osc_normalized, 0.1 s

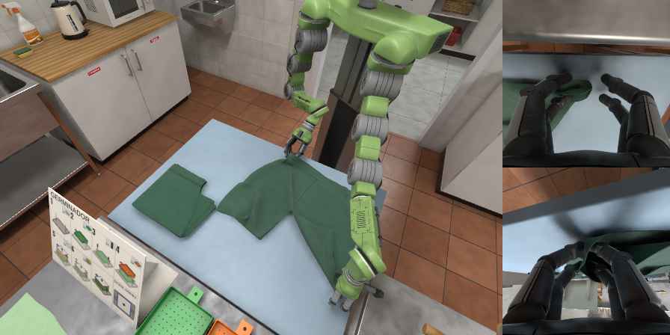R 299 46 852, 65 18 -74, -27 96 0, 0, tips 18 -8 148, 18 6 148, -18 6 148, -18 -9 148. L 513 634 844, 8 7 -99, 87 49 10, 42, tips 18 29 147, 18 -29 147, -18 -29 147, -18 30 147. Base. Camera 881 665 1764, -32 -55 -77, -87 50 1

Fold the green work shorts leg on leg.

[0.000, 0.000, 0.000, 0.000, 0.000, 0.000, 1.00, 0.000, 0.000, 0.000, 0.000, 0.000, 0.000, 0.000, 0.000, 0.000, 0.000, 0.000, 0.000, 0.014, 0.004, 0.035, 0.000, 0.000, 0.000, 0.32, 0.000, 0.000, 0.000, 0.000, 0.000, 0.000, 0.000, 0.000, 0.000, 0.000, 0.000, 0.000, 0.000, 0.000, 0.000]
